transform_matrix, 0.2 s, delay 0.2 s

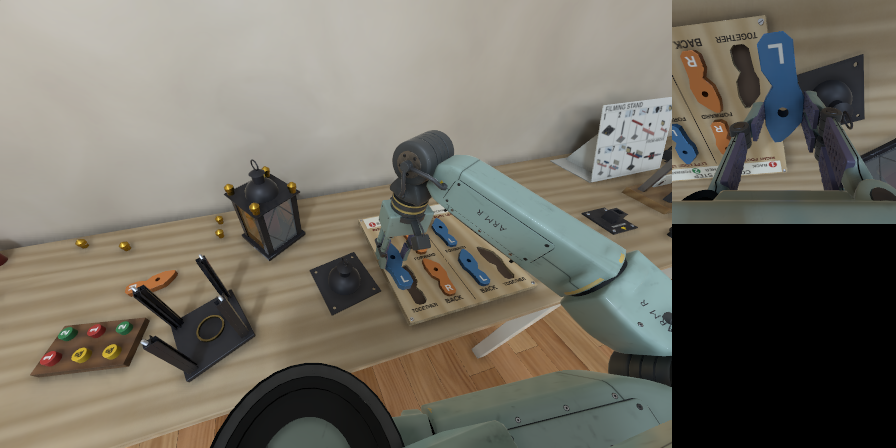R 513 -234 147, 0 1 -100, 11 99 1, 43. Base. Camera 234 -22 571, 68 -19 -71, -27 -96 0
matrix: -0.994 0.106 0.003 0.513 0.106 0.994 0.011 -0.234 -0.002 0.011 -1.000 0.147; gripper: 0.043
base: 0.000 0.000 0.000

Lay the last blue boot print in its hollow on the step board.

matrix: -0.993 0.116 0.000 0.514 0.116 0.993 0.003 -0.260 0.000 0.003 -1.000 0.079; gripper: 0.033
